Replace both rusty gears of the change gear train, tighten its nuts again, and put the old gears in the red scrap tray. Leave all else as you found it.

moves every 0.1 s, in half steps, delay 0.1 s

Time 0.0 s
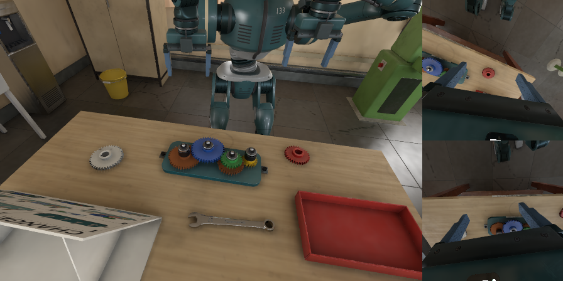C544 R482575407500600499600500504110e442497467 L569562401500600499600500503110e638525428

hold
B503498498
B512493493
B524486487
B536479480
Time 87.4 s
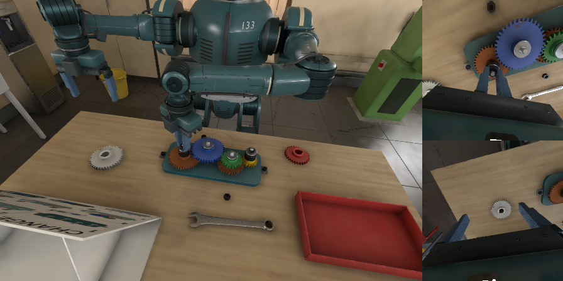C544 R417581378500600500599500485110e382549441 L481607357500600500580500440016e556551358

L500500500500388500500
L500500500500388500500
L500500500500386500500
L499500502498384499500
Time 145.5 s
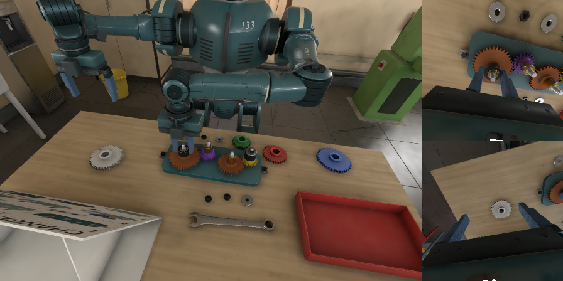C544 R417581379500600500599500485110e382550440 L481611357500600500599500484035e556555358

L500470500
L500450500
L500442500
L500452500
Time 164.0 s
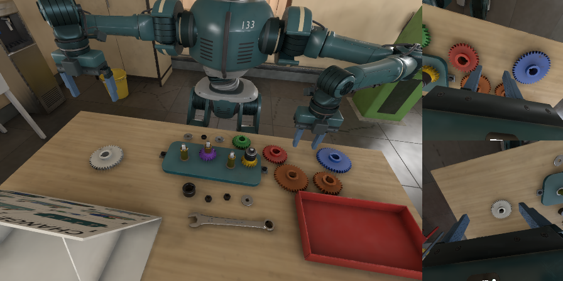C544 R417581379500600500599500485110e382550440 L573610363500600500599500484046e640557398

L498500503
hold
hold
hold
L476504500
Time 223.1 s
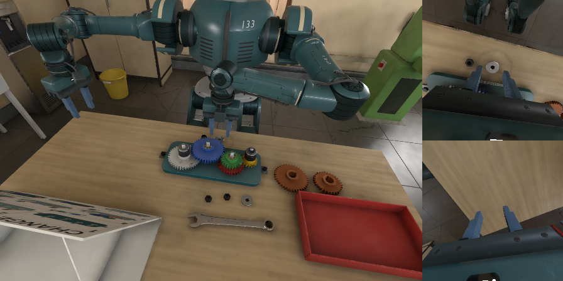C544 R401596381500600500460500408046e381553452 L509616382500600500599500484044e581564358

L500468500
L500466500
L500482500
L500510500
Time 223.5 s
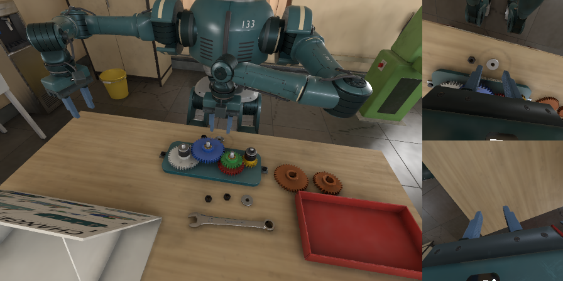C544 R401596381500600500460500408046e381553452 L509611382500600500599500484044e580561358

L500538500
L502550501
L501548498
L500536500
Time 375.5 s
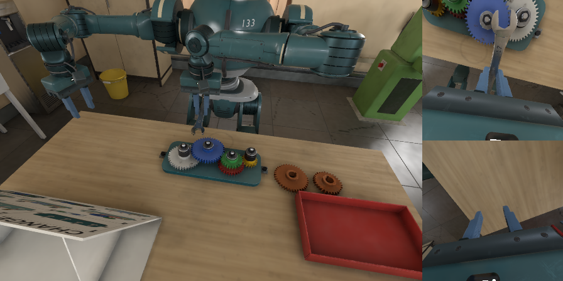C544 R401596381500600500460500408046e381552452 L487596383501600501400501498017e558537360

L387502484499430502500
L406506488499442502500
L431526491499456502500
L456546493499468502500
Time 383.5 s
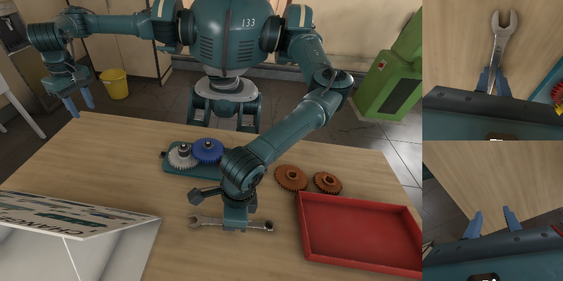C544 R401596381500600500460500408046e381552453 L513623307500600500508500600025e569558357

hold
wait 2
L500498500
L500480500500502500500
L502462501500504500510
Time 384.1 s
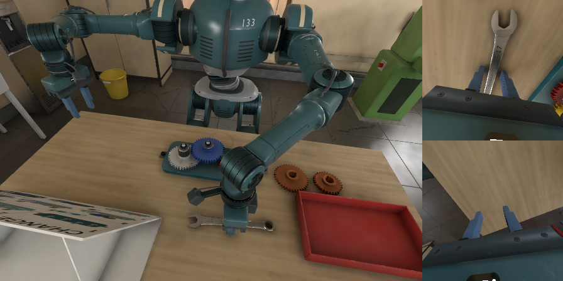C544 R401596381500600500460500408046e381552453 L513623307500600500508500600036e569558357

L515450510500512500500
L530454523502522501500
L551470538502532501500
L569490551500542500500
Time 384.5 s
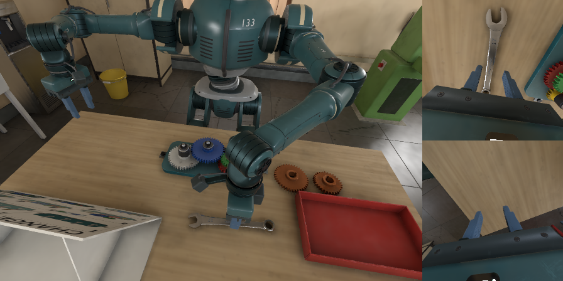C544 R401596381500600500460500408046e381552453 L518613310500600500520500598046e580553357

L584500561500552500500
L591502569502558501500e614488533
L594502571503562500500e609492540
L593502570503562500500e602498547
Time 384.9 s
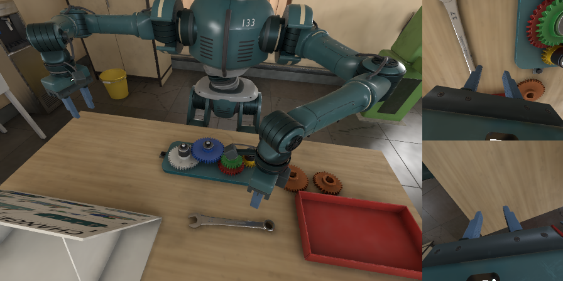C544 R401596381500600500460500408046e381552453 L533612321500600499551501586046e598551361

L589500565503556500500e595502552
L581500559501548498500e583500553
L568502550501536498500e566500549
L553502539503526500500e552500541
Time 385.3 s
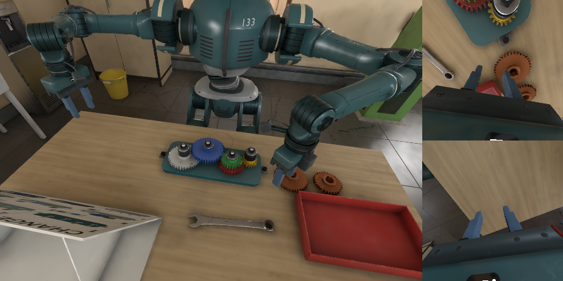C544 R401596381500600500460500408046e381552453 L552612335500600499581501559046e618551372

L536500525503516500500e534500528
Re500496500 L523500516500510500500e519498518
L511502508
hold
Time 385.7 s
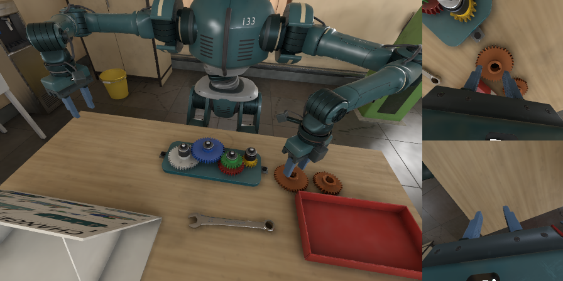C544 R401596381500600500460500408046e381551453 L560613341500600500588500547046e626551379

hold
L500500500
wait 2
L500518500
L502536501
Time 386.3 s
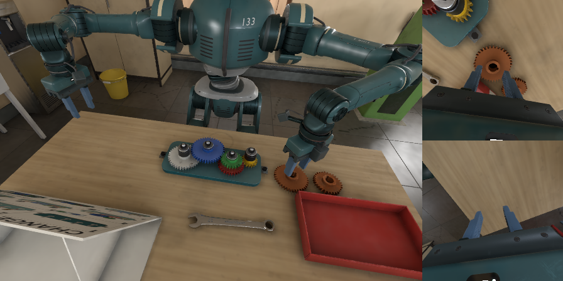C544 R401596381500600500460500408046e381551453 L561613341500600500588500547046e626551379

L502540501
L500528500
L500514500
hold
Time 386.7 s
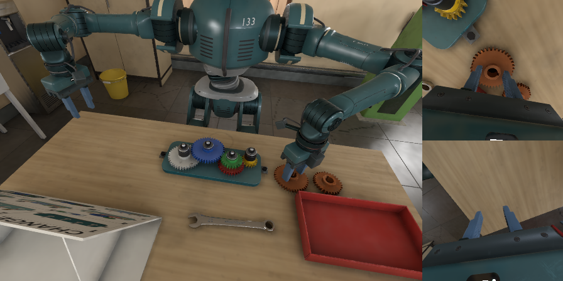C544 R401596381500600500460500408046e381551453 L561620341500600500588500547046e626554379

hold
L500500500500500500479
hold
hold
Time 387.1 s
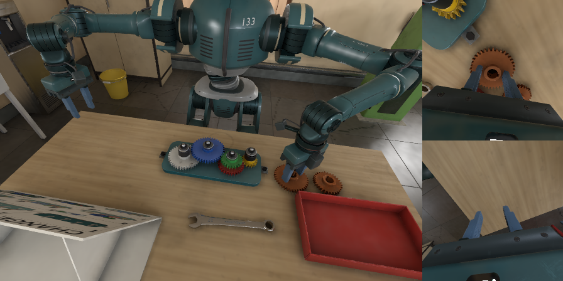C544 R401596381500600500460500408046e381551453 L561620341500600500588500547036e626554379

hold
L500498500
L500484500
L500470500
L498458499
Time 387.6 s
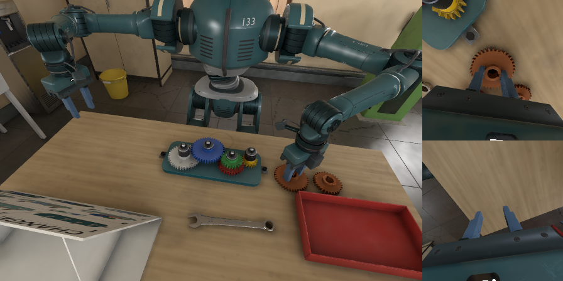C544 R401596381500600500460500408046e381552453 L561620342500600500588500547035e626554379

L498458499
L498470499
hold
hold
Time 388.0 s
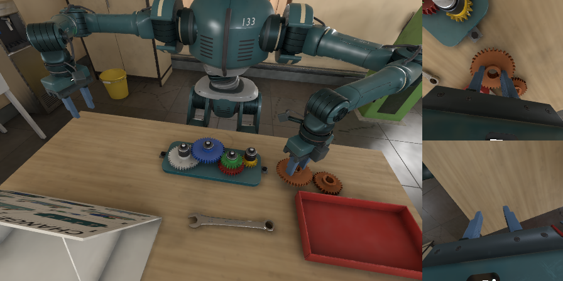C544 R401596381500600500460500408046e381551453 L561612341500600500588500547035e626551379

hold
L501476498
L506456495
L520452478
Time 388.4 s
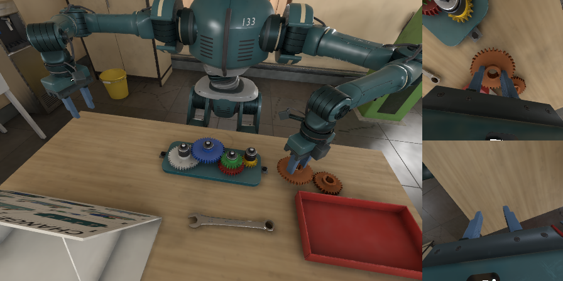C544 R401596381500600500460500408046e381551453 L561610341500600500588500547035e626551379

L539464459
L559478436
L573492424
L584498415e497494498
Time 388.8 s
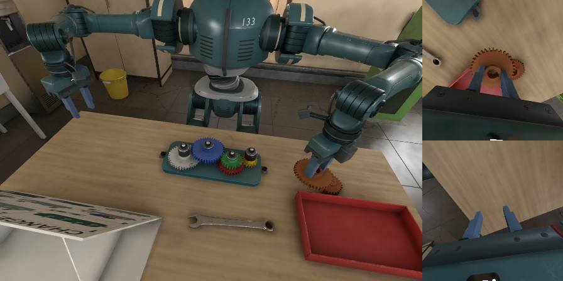C544 R401596381500600500460500408046e381551453 L571604331500600500588500547035e628549381

L586498411
L585496413
L580496417
L573500424
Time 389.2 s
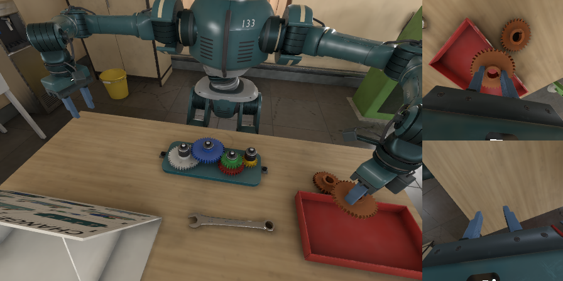C544 R401596381500600500460500408046e381552453 L591604310499600500588500547035e625549378

L558506438
L543526457
L526548474
L512558486
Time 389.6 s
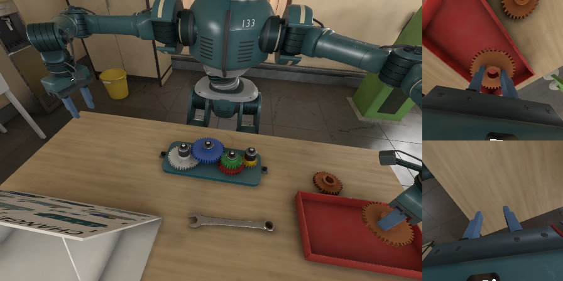C544 R401596381500600500460500408046e381552453 L600608301500600500588500547035e620550374

L502554497
L499538502
L499524502
L498508499
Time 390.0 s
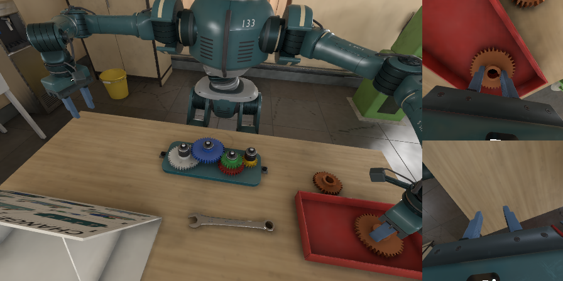C544 R401596381500600500460500408046e381552453 L601619300500600500588500547035e619555373

L500502500
hold
hold
L500498500
hold
hold
hold
L500496500
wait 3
L500502500500500500514
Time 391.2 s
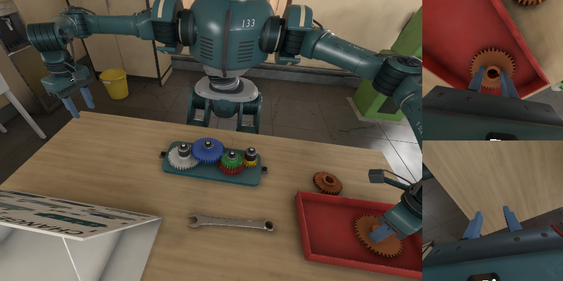C544 R401596381500600500460500408046e381552453 L601619300500600500588500547035e619555373

L500500500500500500511
L499484502500502500500
L498462506500506500500
L491454523500516500500
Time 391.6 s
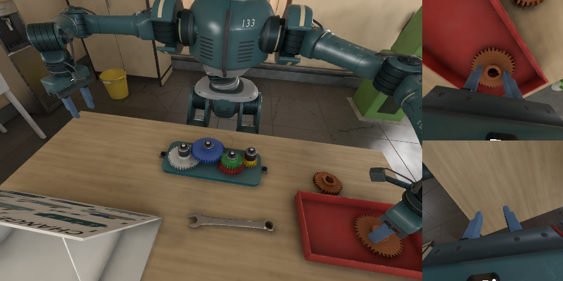C544 R401596381500600500460500408046e381552452 L601615300500600499589500545046e619554373

L481464548502526501500
L472484575502538501500
L465500595502548501500
L459508603500554500500
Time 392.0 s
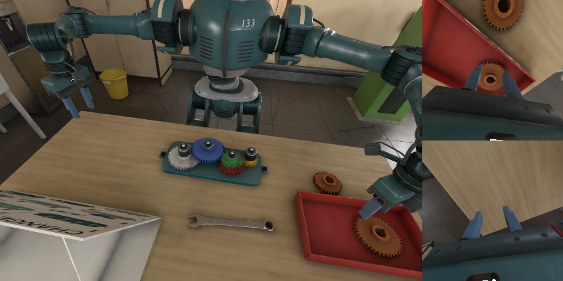C544 R401596381500600500460500408046e381552453 L596611312500600500597500525046e626552379

L461508602500554500500
L465508588502542501500
L472508571502530501500
L480506549503520500500
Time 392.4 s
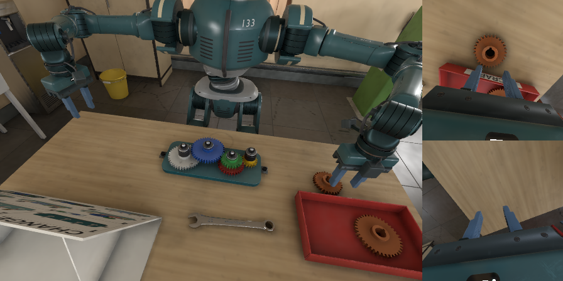C544 R401596381500600500460500408046e381552452 L589612331500600499600500491046e635553390

L488504531503512500500
L494502515
L498502506
hold
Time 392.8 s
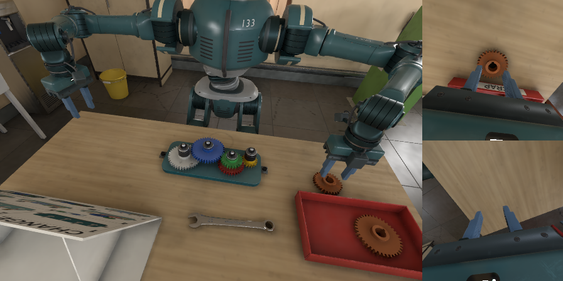C544 R401596381500600500460500408046e381552452 L587613337500600500599500484046e637553393

hold
hold
L500518500
L499536502
L500538503
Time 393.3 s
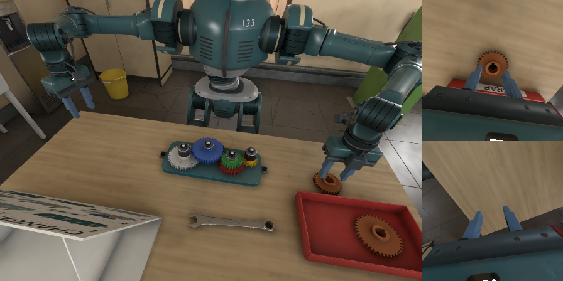C544 R401596381500600500460500408046e381552453 L587617337500600500599500484046e637554393

L502526501
L500514500
hold
hold
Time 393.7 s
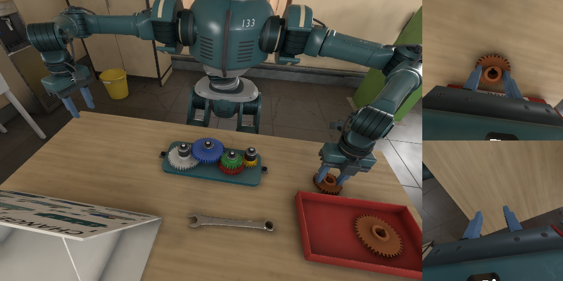C544 R401596381500600500460500408046e381552453 L587620337500600500599500484046e637555393

L500500500500500500479
hold
hold
hold
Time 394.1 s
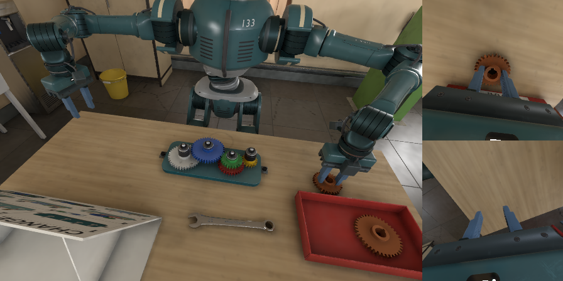C544 R401596381500600500460500408046e381552453 L587620337500600500599500484036e637555393

L500498500
L500484500
L500470500
L498460499e503484502
L498460499e503486500
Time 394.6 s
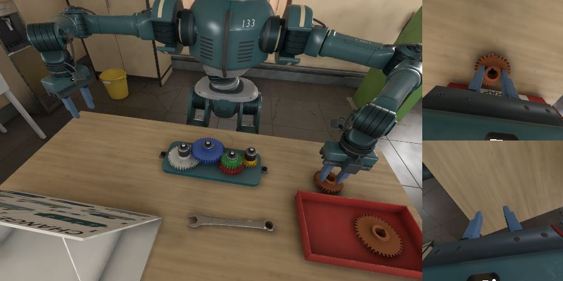C544 R401596381500600500460500408046e381552452 L587618338500600500599500484035e637554393

L500472500e502492501
Le502498501
hold
hold
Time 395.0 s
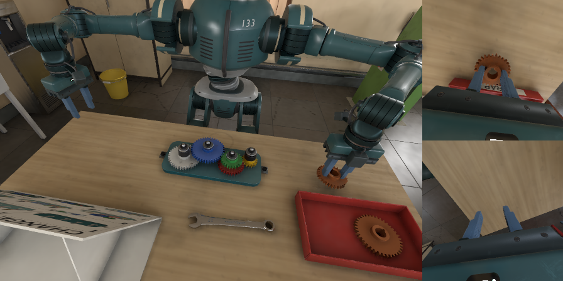C544 R401596381500600500460500408046e381552453 L587612338500600500599500484035e637552393

L500476497
L497456490
L486452468
L475468446
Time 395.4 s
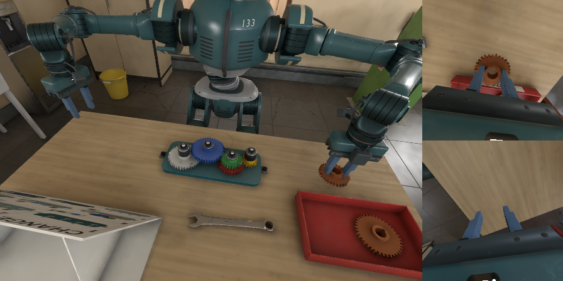C544 R401596381500600500460500408046e381552453 L586607336500600500599500484035e636551391

L465482417
L458492403e436492428
L460498404e430492432
L465504414e432498440
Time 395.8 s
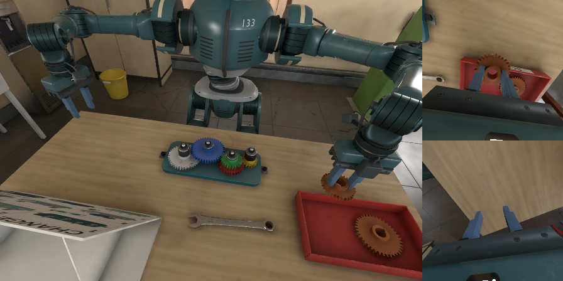C544 R401596381500600500460500408046e381552453 L580604321500600501599500484035e627550380

L473528437e447508458
L483552459
L494562481
L499556494
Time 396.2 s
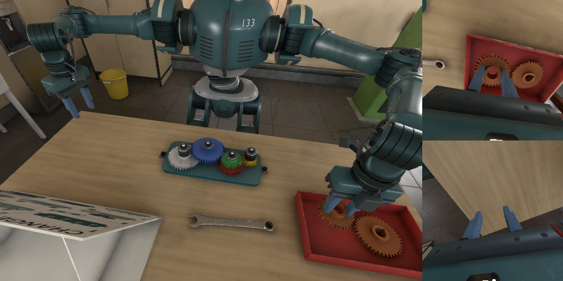C544 R401596381500600500460500408046e381552453 L574610307500600501599500484035e615551370

L502544501
L502528501
L499512502
hold
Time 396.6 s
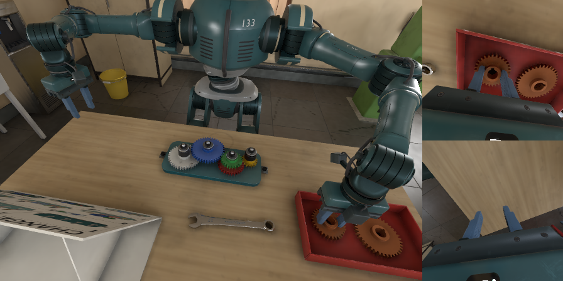C544 R401596381500600500460500408046e381552453 L574619307500600500599500484035e614555369

hold
L500498500
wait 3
L500500500500500500514
L500502500500500500511
L500504500
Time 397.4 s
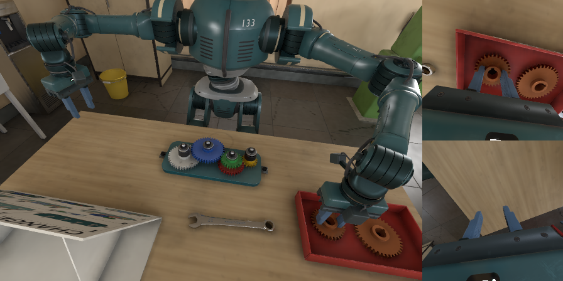C544 R401596381500600500460500408046e381552453 L574619307500600500599500484036e614555370

hold
hold
L499488502
L499464502
L500436503
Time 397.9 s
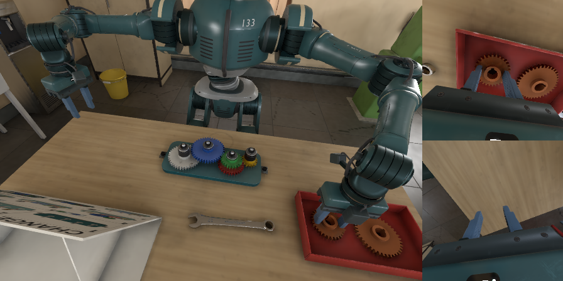C544 R401596381500600500460500408046e381552453 L573618307500600500599500484046e614554370

L503420507500500500534
L505414521
L507416539
L508426547
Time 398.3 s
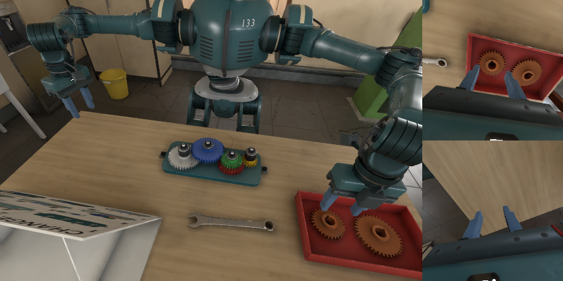C544 R401596381500600500460500408046e381552453 L574603309500600500599500484061e617549371

L508442545
L504460532
L502472521
L502486511
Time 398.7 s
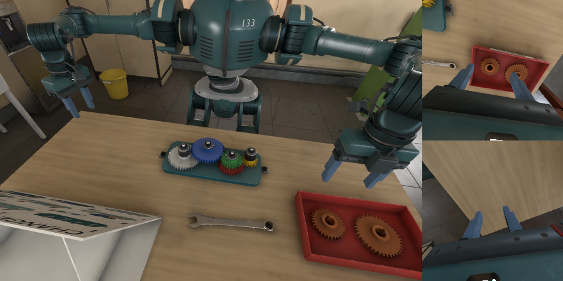C544 R401596381500600500460500408046e381552453 L575590318500600500599500484080e623545376

hold
hold
hold
hold
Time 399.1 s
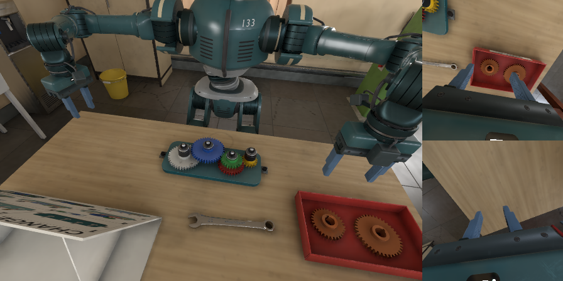C544 R401596381500600500460500408046e381552453 L576588319500600500599500484080e623545377

hold
hold
hold
hold
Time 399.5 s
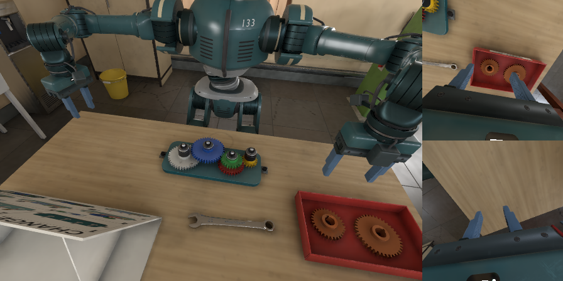C544 R401596381500600500460500408046e381552453 L576588319500600500599500484080e623545377

hold
hold
hold
hold
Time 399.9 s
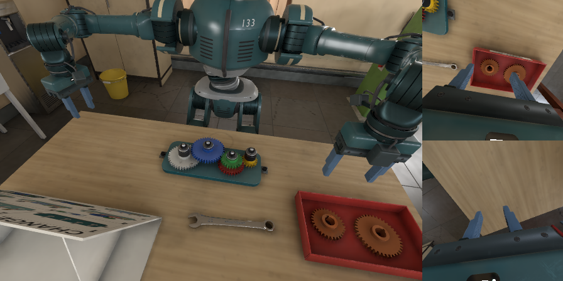C544 R401596381500600500460500408046e381552453 L576588319500600500599500484080e623545377

done
